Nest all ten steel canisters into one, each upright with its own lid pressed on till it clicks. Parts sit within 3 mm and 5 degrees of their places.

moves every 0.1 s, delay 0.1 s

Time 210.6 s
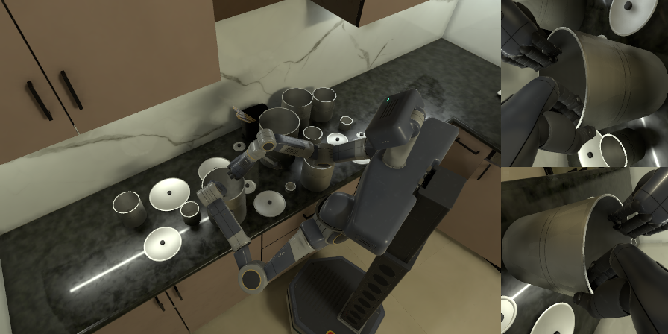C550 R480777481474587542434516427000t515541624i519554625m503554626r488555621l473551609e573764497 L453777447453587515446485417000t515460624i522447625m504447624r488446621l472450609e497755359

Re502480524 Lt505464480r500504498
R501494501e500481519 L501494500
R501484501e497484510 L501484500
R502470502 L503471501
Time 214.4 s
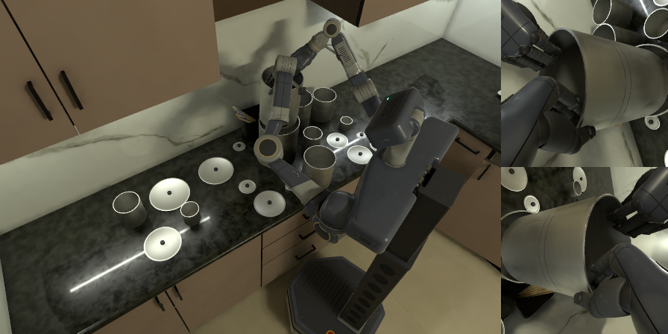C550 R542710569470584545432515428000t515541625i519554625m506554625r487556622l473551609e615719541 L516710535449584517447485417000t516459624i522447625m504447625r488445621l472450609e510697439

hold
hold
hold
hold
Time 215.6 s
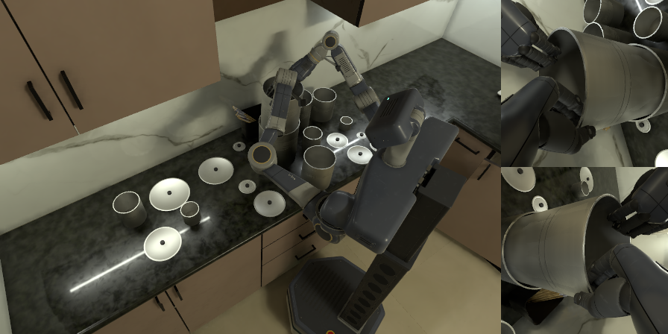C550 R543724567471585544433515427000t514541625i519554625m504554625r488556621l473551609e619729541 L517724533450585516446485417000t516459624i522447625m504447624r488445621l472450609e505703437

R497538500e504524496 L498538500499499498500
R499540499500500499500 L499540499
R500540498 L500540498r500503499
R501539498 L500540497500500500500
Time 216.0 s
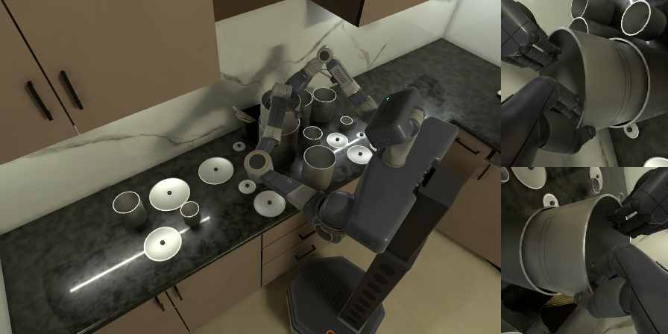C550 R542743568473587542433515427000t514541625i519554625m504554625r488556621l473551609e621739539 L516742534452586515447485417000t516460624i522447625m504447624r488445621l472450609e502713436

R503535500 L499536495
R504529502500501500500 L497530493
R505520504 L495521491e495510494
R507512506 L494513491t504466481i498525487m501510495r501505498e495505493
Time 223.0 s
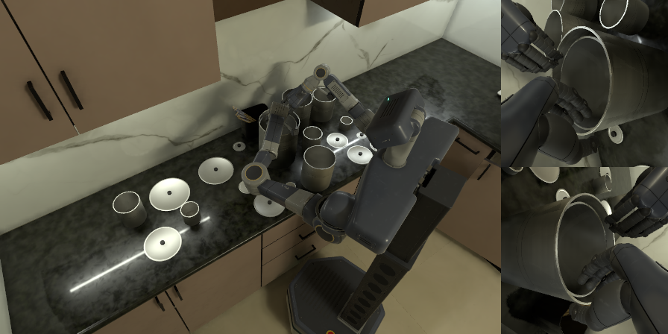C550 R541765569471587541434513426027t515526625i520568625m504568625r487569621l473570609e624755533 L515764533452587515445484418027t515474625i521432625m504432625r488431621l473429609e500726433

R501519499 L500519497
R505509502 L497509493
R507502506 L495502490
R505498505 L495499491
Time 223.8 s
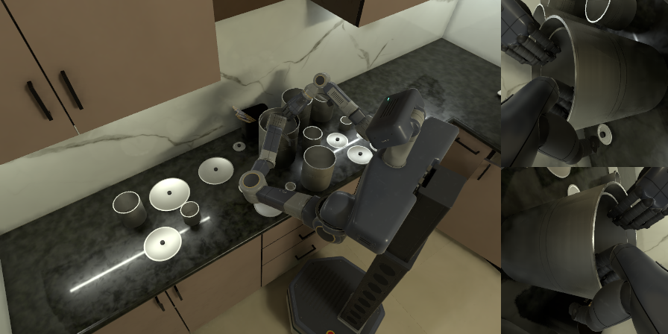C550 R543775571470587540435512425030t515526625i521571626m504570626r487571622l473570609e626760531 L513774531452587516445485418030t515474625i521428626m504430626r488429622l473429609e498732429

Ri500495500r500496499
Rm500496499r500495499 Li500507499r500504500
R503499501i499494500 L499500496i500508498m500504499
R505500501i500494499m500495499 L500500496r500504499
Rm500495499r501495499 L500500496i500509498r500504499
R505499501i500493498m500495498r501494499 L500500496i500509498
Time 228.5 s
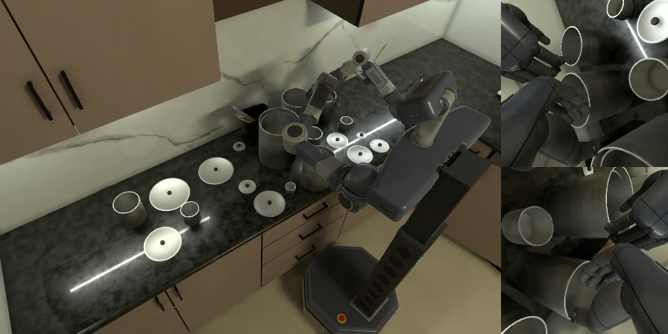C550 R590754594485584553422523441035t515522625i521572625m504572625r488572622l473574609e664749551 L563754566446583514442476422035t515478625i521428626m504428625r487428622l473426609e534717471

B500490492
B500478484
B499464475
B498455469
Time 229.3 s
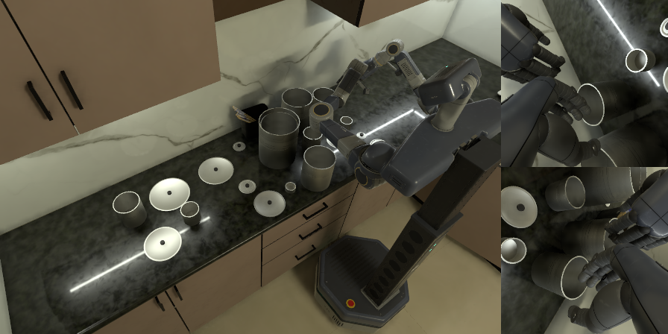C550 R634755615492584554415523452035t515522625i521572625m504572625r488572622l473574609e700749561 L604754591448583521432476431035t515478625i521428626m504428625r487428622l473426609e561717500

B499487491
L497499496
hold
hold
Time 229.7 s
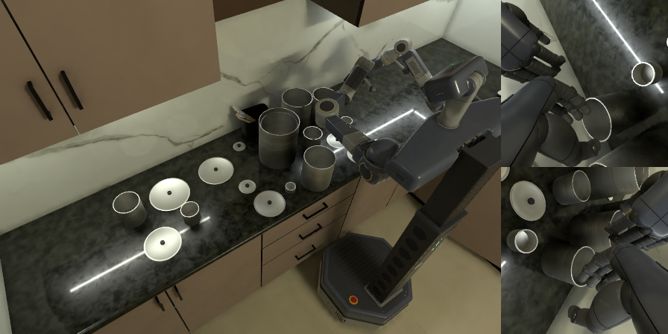C550 R641754617494583555414523454035t515522625i521572625m504572625r488572622l473574609e710749563 L610754594450583523430476432035t515478625i521428626m504428625r487428622l473426609e569717506

hold
hold
hold
hold
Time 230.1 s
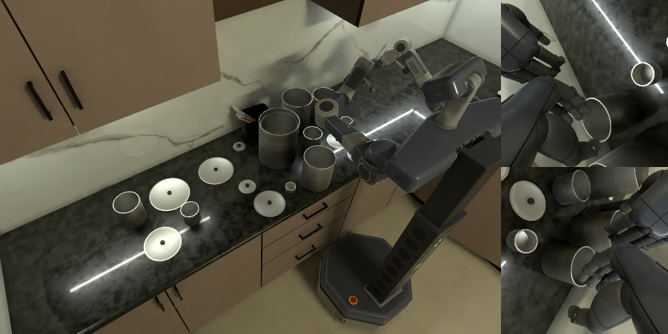C550 R641754617494583555414523454035t515522625i521572625m504572625r488572622l473574609e710749563 L610754594450583523430476432035t515478625i521428626m504428625r487428622l473426609e569717507

hold
hold
R489500499 L488500499
R477502500 L476502500
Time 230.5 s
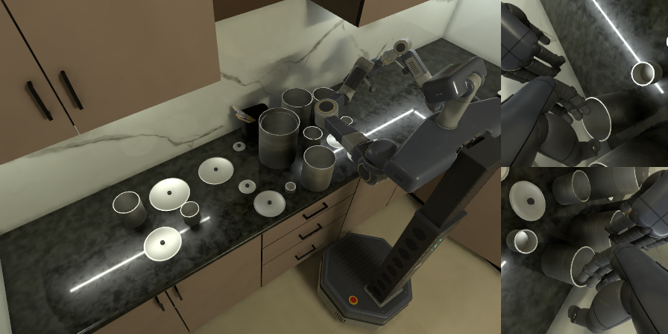C550 R640754617494583555414524454035t515522625i521572625m504572625r488572622l473574609e710749563 L609754594450583523430476432035t515478625i521428626m504428625r487428622l473426609e569717507

R464503500500501500500 L463503501500501500500
R454503500 L454504502
R450503501501501500500 L449505502500501500500
R450504501501502500500 L449504502500502500500e482504487
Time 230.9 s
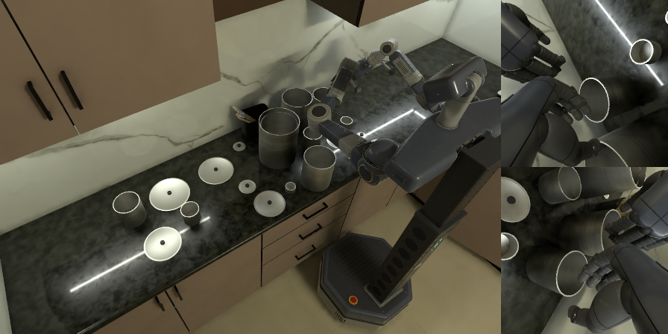C550 R623756618494584555414523455035t515522625i521572625m504572625r488572622l473574609e701747566 L592756596450583523430476433035t515478625i521428626m504428625r487428622l473426609e562720503

R451504501 L450504502
R451503501500501500500 L450504502500501500500
R450503501501501500500 L449504502500501500500
R450504500501501500500e460483497 L448504502501501500500
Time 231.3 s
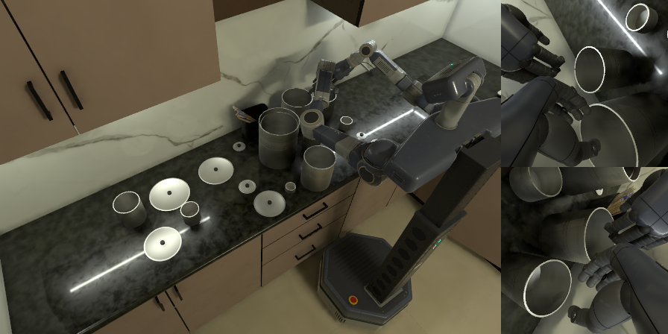C550 R601758619496584555413524457035t515522625i521572625m504572625r488572622l473574609e684742568 L569758597451584524428476435035t515478625i521428626m504428625r487428622l473426609e555722497

R450504500e458480494 L449504502501501500500
R451505501501501501500 L451506502500501501500
R458511501501502501500 L458512502500502501500
R468517500 L467517502
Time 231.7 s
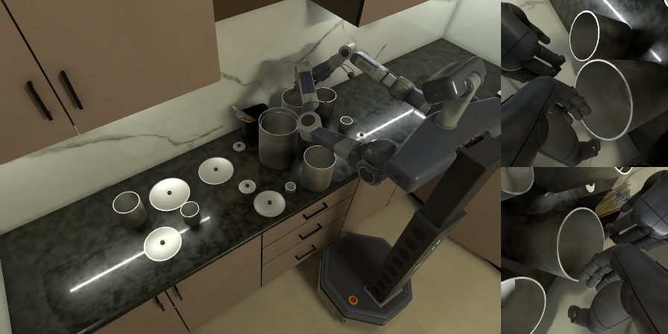C550 R579761620497583555412524459035t515522625i521572625m504572625r488572622l473574609e665734565 L547761599451583525427476436035t515478625i521428626m504428625r487428622l473426609e553723496

R482518500 L482518501
R494514500 L495515499
R501508499 L500507498
hold
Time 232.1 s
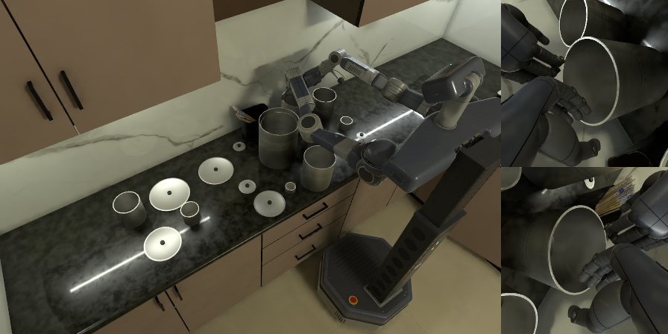C550 R571768620498583555412524460035t515522625i521572625m504572625r488572622l473574609e656732561 L539768600451583526426476437035t515478625i521428626m504428625r487428622l473426609e554727497

hold
hold
hold
hold
R503500498 L503499499
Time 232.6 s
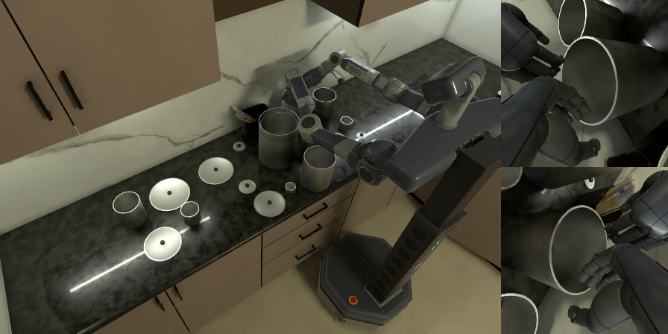C550 R571768620497583555412524460035t515522625i521572625m504572625r488572622l473574609e656733561 L539768599451583526426476437035t515478625i521428626m504428625r487428622l473426609e554727496

L504499499
L503499499
R502499499
hold
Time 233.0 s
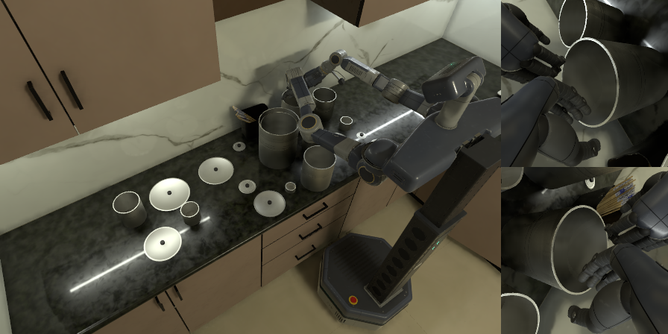C550 R572768620497583555412524460035t515522625i521572625m504572625r488572622l473574609e657733562 L540768600451583526427476437035t515478625i521428626m504428625r487428622l473426609e554727497

hold
R501508498t500507500i500495500m500495500r500495500l500495500 L501508498t500493500i500507500m500505500r500505500l500505500
R501518498500501500500 L501518498
R501525499t500507500i500495500m500495500r500495500l500495500 L500525499i500507500m500505500r500505500l500505500
R501527499t500506500i500495500m500495500r500495500l500495500 L500526499t500495500i500507500m500505500r500505500l500505500
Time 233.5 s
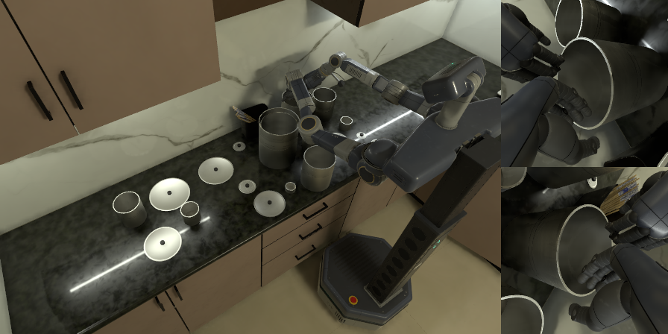C550 R572772620498583555411524460027t515526625i521568625m504568625r488569622l473570609e657735561 L540772600451583526426476437026t515473625i521433626m504432625r487431622l472430609e555729496

R501522498t500505500i500495500m500495500r500495500l500495500 L501521498500501500500t500495500i500507500m500505500r500505500l500505500e503506500
R501513498t500505500i500495500m500495500r500495500l500495500 L502513498i500507500m500505500r500505500l500505500e503502501
R501504498t500505500i500495500m500495500r500495500l500495500 L501504498t500495500i500508500m500505500r500505500l500505500e504502503
Rt499505500i500495500m500495500r500495500l500495500 Lt500495500i500507500m500505500r500505500l500505500
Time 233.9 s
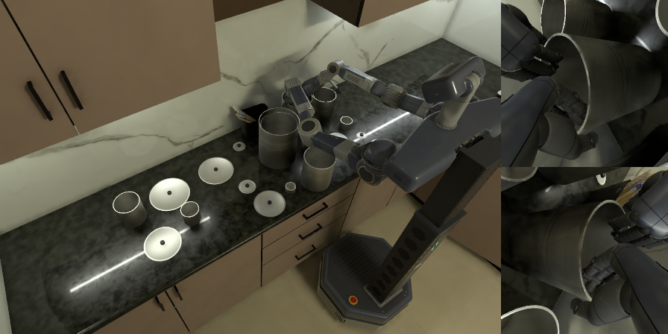C550 R572782620498583555411524461015t516533625i521562625m504563625r488563622l472565609e657740560 L539782600451583526426476437013t515468625i521441626m504437625r487437622l472435609e555733496

R502499498t499505500i500495500m500495500r500495500l500495500 Lt500495500i500507499m500505500r500505500l500505500
Rt500506500i500494500m500495500r500495500l500495500 L501500498t500495500i500503499m500505500r500505500l500505500
Rt500506500i500494500m500495500r500495500l500495500 Lt500495500m500505500r500505500l500505500
Ri500499500m500495500r500499500l500495500 Lt500499500m500506500r500505500l500505500
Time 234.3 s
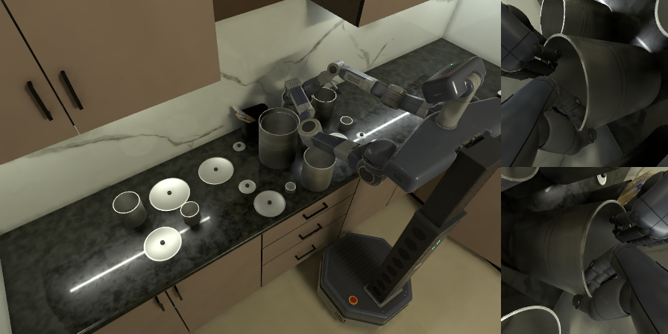C550 R572782620498583555411524460003t515539625i521557626m504557625r488557622l472558609e657740560 L540782600451583526426476437003t515463625i521446626m504443626r487443622l472441609e555733496

Rt501509497i500495498m500498499r500498499l500495500 Lt501491497i500507498m500502499r500506500l500507500
Rt503524489i499488495m501495497r500496498 Lt502477490i499515494m500505496r501504498
Rt505536480i499480491m501491494r501494498 Lt505464481i498522490m500508494r501506497
Rt505538478i499478490m501489494r501494497 Lt505460478i498523489r501508496
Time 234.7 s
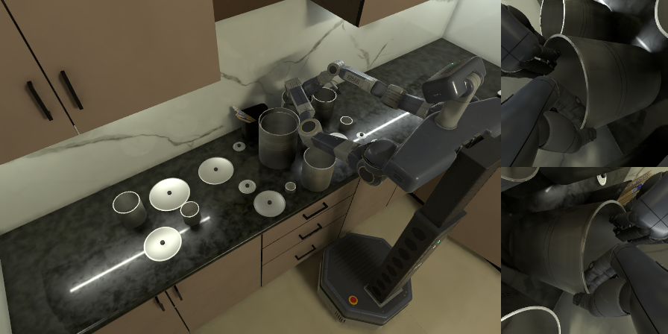C550 R572782620498583555411524460000t515541625i521555626m504555626r487556622l472553609e657740560 L540782600451583526426476437000t515462625i521447626m504447625r487446623l472449609e555733496

R501498498l500499500 L500497498t505462479r501506497
R501489498i501479490 L500488498m501508496
R501477498 L501476497r501507497
R503463496 L503463495r501506497
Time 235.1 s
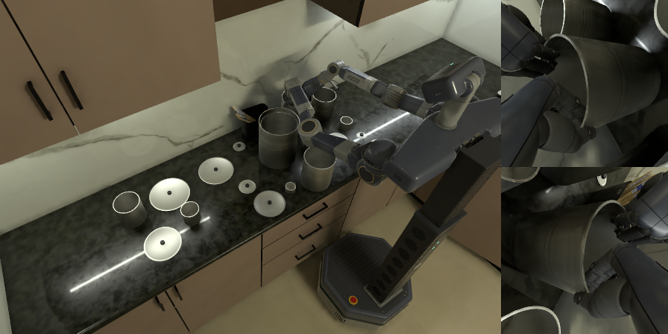C550 R572781620498583555412524460000t515542624i519555626m504555625r488556621l472551609e657740560 L540781600452584526426476438000t515460624i521447626m504447624r487446622l472450609e555732496

R505453492e502481505 L505454491
R508449486e506481507 L508449486
R510450482500502500500e508483507 L510451483500500500500
R511461479501507500500e509491506 L507461486500505500500
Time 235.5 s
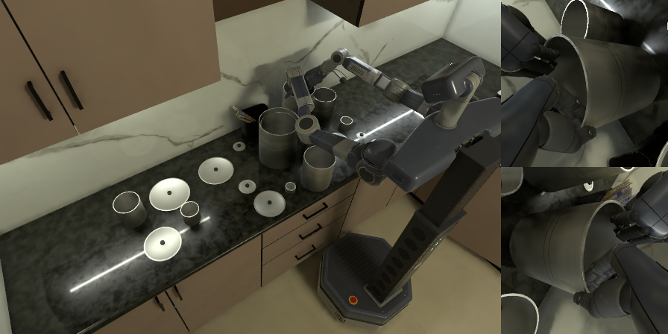C550 R573763617497583555412524460000t515542624i520555626m505555625r488556621l472551609e660733563 L541763597451583527426476438000t515460624i521447626m504447624r488446622l472450609e551725494

R511472477501513499500e508496504 L504472490500511500500
R511478476500515499500e506496503 L503478492501514500500
R511477474501516500500 L503477491501515500500
R513472468501516500500 L507472486500515501500
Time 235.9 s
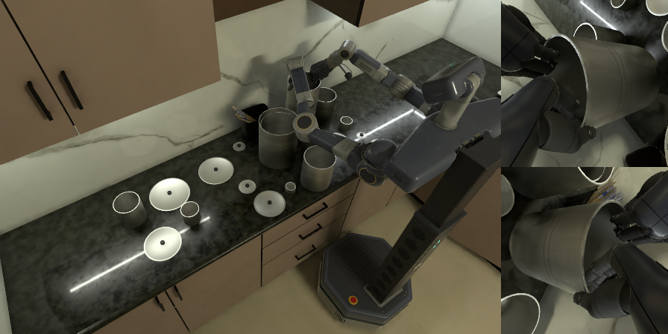C550 R578749608506583556407524474000t515542624i520555626m505555625r488556621l472551609e665731566 L543749593456583534417477449000t515460624i521447626m504447624r488446622l472450609e548720491

R515468463500516500500 L510468482500514501500
R515467463500517500500 L511467481501514500500e497485495
R512469464501517499500 L510470483501515500500
R509472467501516499500 L508472486500515500500
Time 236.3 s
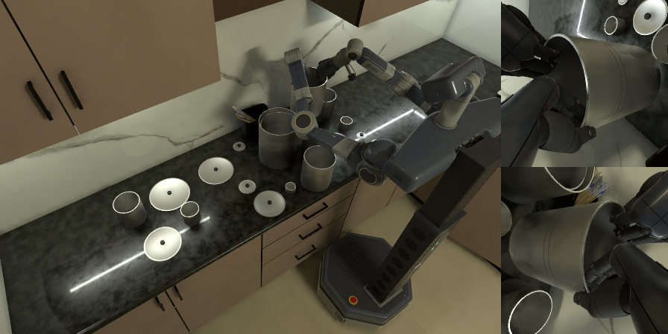C550 R585736593518583553403523497000t515542624i520554626m505555625r488556621l472551609e666727566 L547736587465583544407477470000t515460624i521447626m504447624r488446622l472450609e546715489

R508474470500514500500 L507474487500513500500i498523488m500507497
R508475476500507500500 L508475484
R508476481501499499500 L508476478500497501500
R506477487501492499500 L507477475500489501500
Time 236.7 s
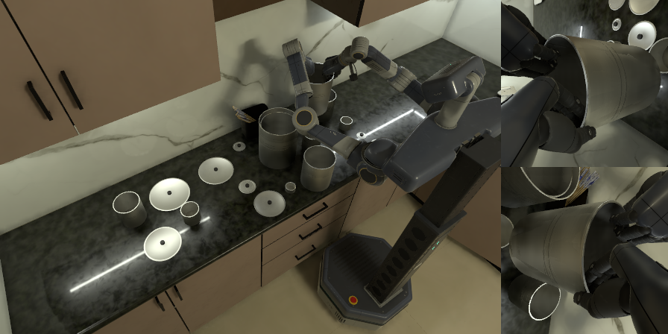C550 R589725581527582550404523514000t515542624i520554626m505555625r488556621l472551609e661720565 L550725581474582551403477487000t515460624i521447626m504447625r488446621l472450609e546710488

R504480492500487500500e504490501 L505480475501485500500e486496480
R500485497500485500500e505493502 L503485478501484500500e488494481
R497488501500485500500 L501489481500484500500e491494484
R492491501500485500500 L498492482500485500500e492495485
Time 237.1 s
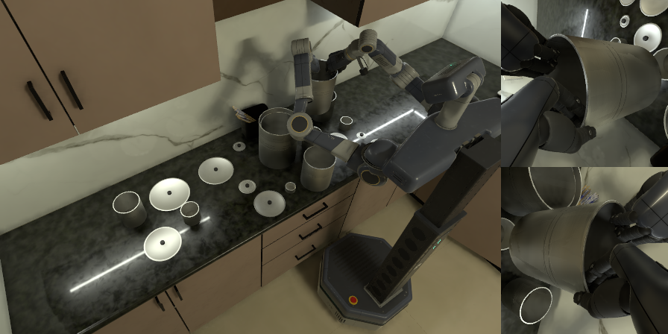C550 R589717577518582555403523497000t515542624i520554626m505555625r488556621l472551609e663716565 L552717571464582545408477469000t515460624i521448626m503447625r488446621l472450609e540708479

R487493498500487500500 L492493481500485500500e492496484
R476494490501491500500 L481493478500489501500e491498480
R466495482502495500500 L469494474501493501500e490501479
R459497476 L460497473e490505477
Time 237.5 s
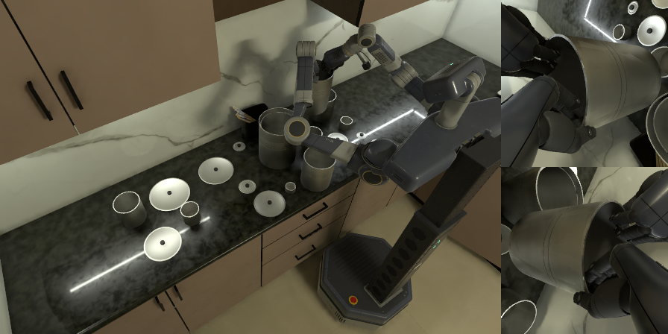C550 R582714577506582557405523477000t515542624i520554625m505555625r488556621l472551609e659714564 L547714562456582537416477451000t515460624i521447626m503447625r488446621l472450609e536707470

R454498473 L454499473e492506480
R453500474501502501500t504537479m500488494r501495498 L453500475500500501500e493504480
R456501475 L455501477500501501500
R463501479 L462500480t504462479
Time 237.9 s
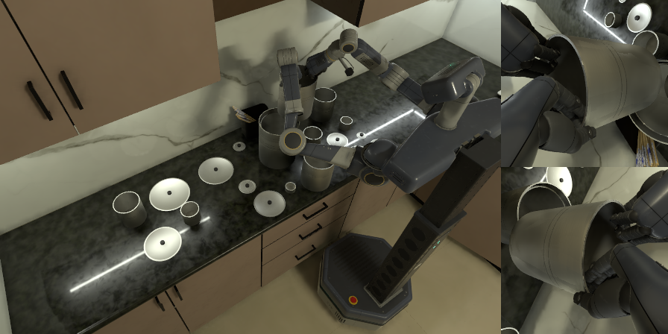C550 R562714566506581558406524476000t515542624i520554625m504555625r488556621l472551609e644709554 L527714551455581537417477449000t515460624i521448626m503447625r488446621l472450609e532709460

R471501483501501501500 L471501483500500501500
R481500488 L480500488
R489500493501501500500 L489499493
R496498497 L496498497
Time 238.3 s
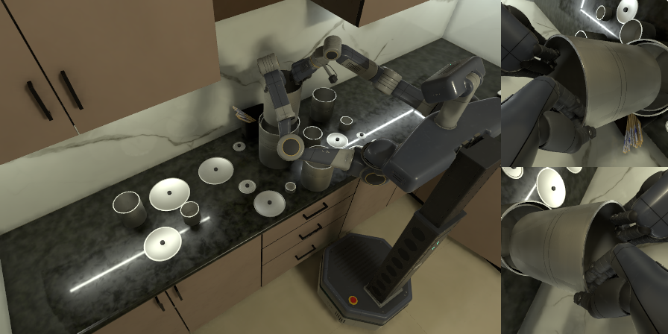C550 R547715558506581558406523477000t515542624i520554626m504555625r488556621l472551609e634705542 L512715544455581538416478450000t515460624i521447626m503447625r488446621l472450609e530710456

R501498499501501501500
hold
hold
hold
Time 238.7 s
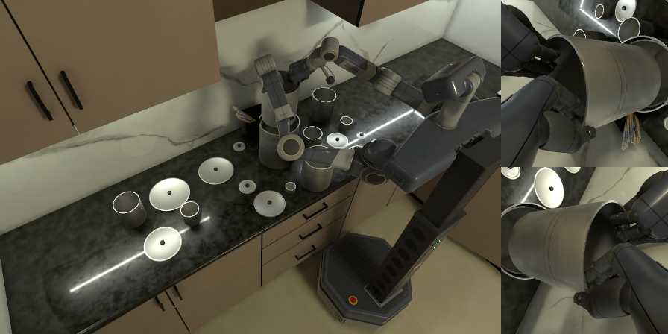C550 R545715558505581559405523477000t515542624i520554625m504555625r488556621l472551609e633705541 L510715543455581538417477450000t515460624i521447626m503447625r488446621l472450609e530710456

hold
R504506495 L504506495
R506514492 L506513492e497511490
R505518494 L505517494e497512490
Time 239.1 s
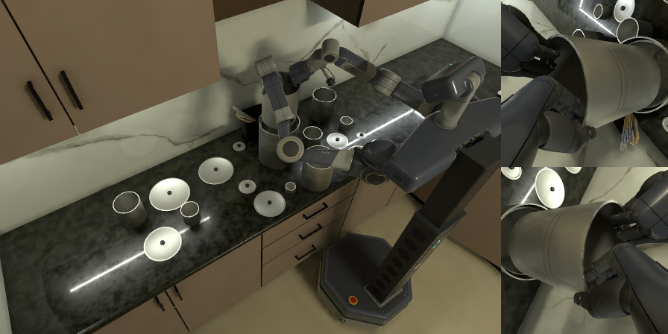C550 R546717556505580559405523477000t515542624i520554625m504555625r488556621l472551609e633706541 L511717542455581538417477449000t515460624i521447626m503447625r488446621l472450609e530711455

R504519497 L504518497e498513494
R503519498 L503519498e499516495
R503519499 L503519499e499514496
R502519501500501499500t504537479m501488493r500496499 L502519501e499511498
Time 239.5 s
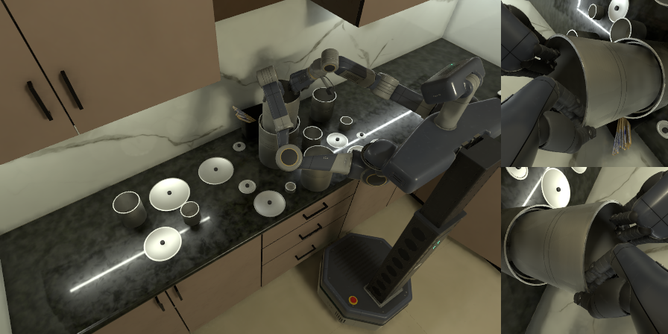C550 R547726555505581559405523477000t515542624i520554625m504555625r488556621l472551609e635713544 L511726541455581538417477450000t515460624i521447626m503447625r488446621l472450609e529718450

R501521502499501499500 L501521502499499500500
R501528503498501499500e504514504 L501527502498500500500
R501534504498501499500 L501533504497500500500
R501538504498501499500 L501538504
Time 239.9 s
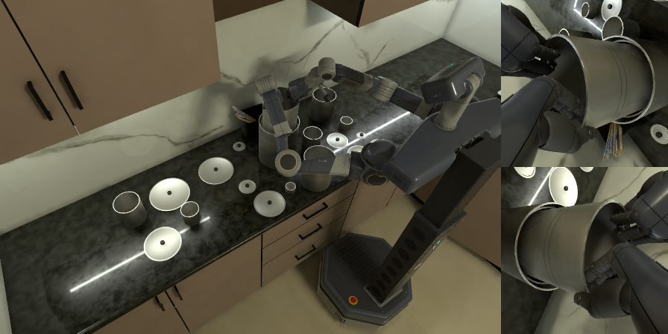C550 R546738557506582557406524477000t515542624i520554625m503556625r488556622l472551609e636719547 L511738542455582536416477450000t515460624i521447626m503447625r488446621l472450609e529724449

R502539503 L501539502499499500500
R504535501 L499535498499499500500t503462479m501507497e502518497
R507530501500501500500 L496529496e502513495
R510521502 L494520495
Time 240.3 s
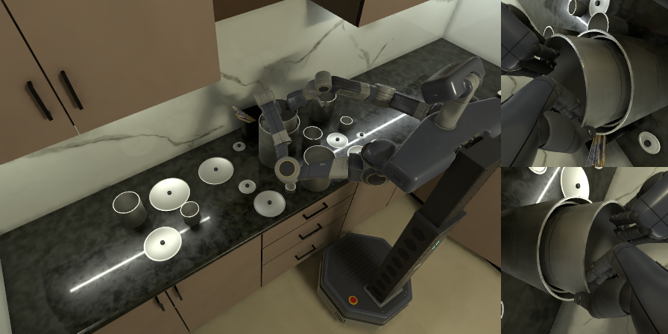C550 R546755558507583556406524476000t515542624i520555626m503556625r488556622l472551609e638729549 L510755543456583535416477451000t515460624i521447626m504446625r488446622l472450609e530733449

R511514504t504535480r500494497 L493513495
R510506505t504534481i500476489m501485493 L492505495t503465480i497526487m501509496r501508496
hold
Rt506535479i500476489m502487494 Lt505464479i497525488m501511494r501506498
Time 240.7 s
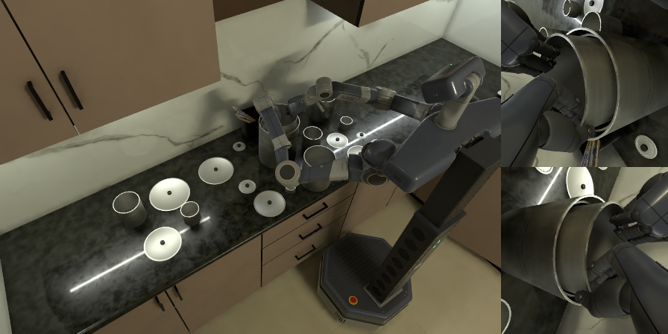C550 R547760557505583555406523475000t514544624i520557626m502558626r487558622l472551609e641734550 L510761543457583536415477452000t515458624i522445627m504444626r488444622l472450609e530737447

hold
R509500506500502499500t504528486i500482493m502490496r501495498 L492499495500498501500t503472486i498519492m500509496r500504498
R514500508t500509497i500493498m499496499r500498499 L487499493t501490497i499507498m500503499r500502499
R518500510t499498500i499500500m498500500r499500500l500501500 L482499491t499501500i499500500m500499500r500500499l500499500
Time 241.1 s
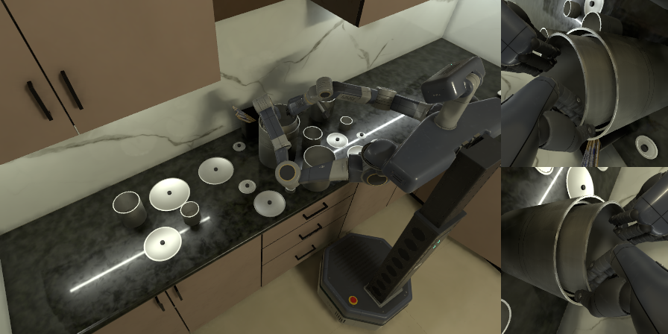C550 R547761557505583555406522474000t515545623i520559627m503559627r487559622l472551609e641734550 L510761543458583537415478453000t516457624i524444627m505443626r488443622l472450609e530737447

R519501512t499495501i499499499m499500499r500499499l500503500 L480499490t499504500i498500499m500500499r500500499l500497500
R518502511t499491501i499496498m499497497r501497498l500504500 L481500490t499508501i499501499m500502498r500502498l500496500
R516504511t499493501i500493498m500495497r501496498l500505500 L483502491t500508500i499506497m500505497r500504498l500495500
R515505511t500485501i501499498m501500497r501501498l500514500 L484504491t500513501i498503496m500501496r501501497l500485500
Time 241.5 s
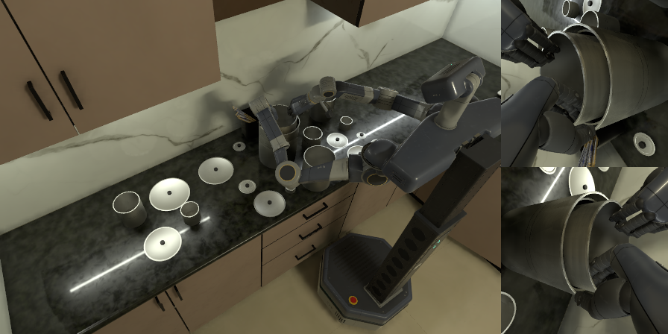C550 R551761558504583555406522473017t514542623i518574628m500573629r485573625l472554609e644736552 L507761542458583537414478453016t515460624i523428629m505429629r487429625l472447609e530737447

R514507510t500482501i502498496m502502497r502500496l500518500 L485506492499496502500t500516501i498499496m500498495r501498497l500483500
R513509508i502494495m503498495r503497495 L486507492i498502496m499499496r501499496l500487500
R509508507t501492500i502488495m503491494r503492496 L490506494i499509495m499504496r500503497l501491500
R507505506i502485496m503488495r502489497 L494504495i499514496m499509497r500508497
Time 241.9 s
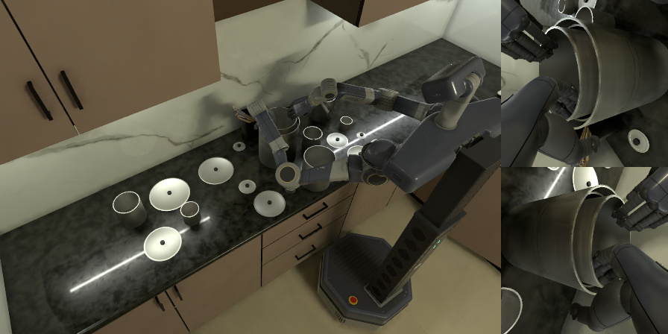C550 R553765560505583555406523474043t514525624i520583625m503583626r487583622l472572609e646738553 L504765541458583536415477452042t515475625i521417626m504418626r488417622l472430609e531739447

R507502505i502483497m502486496 Li500517496m500511497
Rt500499500i501482498m501486497r500489498 Li500518497m500512498r500509499
R508500505i500481498m500486497r500489499 Li500519498m500513499r500510499
Ri499480498m500485498r499488499 L492498495i500520498m500513499
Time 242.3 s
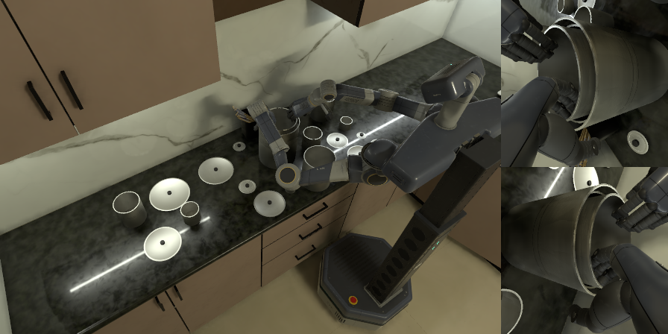C550 R552766559505583555406522475041t515523624i522580624m506579624r489579620l472573609e646739553 L505766541458583536415477452041t515477625i521420624m504420624r487420620l473427609e531740446

Ri499479497m499485497r499488499 Li500521498m500514499r501511500
Ri499479497m499485498r499487499 Li500522497m500514498r501512500
Ri499478496m499485497 Li500523496m500514498r501513499
Ri499478496m499485497r499487499 Li500523495m500514497
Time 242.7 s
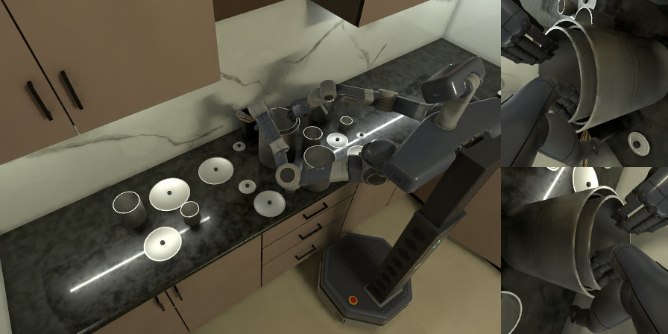C550 R552766559504583555406522474039t515523624i522577625m505576625r488576621l472573609e646739553 L506766541458583536415478453038t515477625i521424626m504423625r488423621l473427609e531740446

Ri499478496m500485497 Li500523495m501514497r500512498
R511503508i500477495m500485496 L488501494i499523495
R511510509i500477495m500485496r500488498 L487509494i499524494m500514497r500512498
R511518509501503498500i500477495m500485496 L486516493i499524494
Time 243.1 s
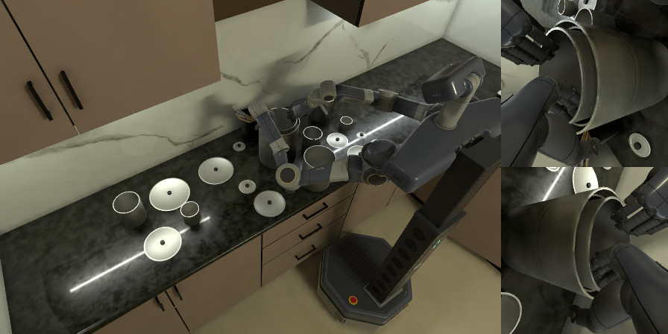C550 R551766559504583555406522474037t515523624i521575626m504574626r487575622l472573609e646739553 L506767542458583537414478453036t515477625i521426626m505426625r487425621l473427609e531740447

R511524510i499476494r500488498 L486521493e502507495
R511525509501503499500 L485522492500496503500i499524493e502508495
R511521509i499476494 L485518492i499524493e502507496
R512515509m500486495 L486512492i499525493
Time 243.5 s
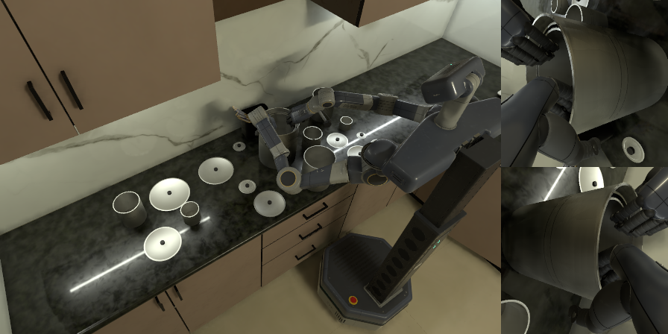C550 R551776558503583555406521474036t515523624i521574626m504573626r487574622l472573609e647744552 L506776542458583537414478453035t515477625i521427626m504426626r487426622l473427609e532744446

R512510510i500476493 L486507492r501510498
R511507510r501490497 L487504493
R508504508i500476493 L490501495i500525493
R504503506m501487496 L493500496i500525492
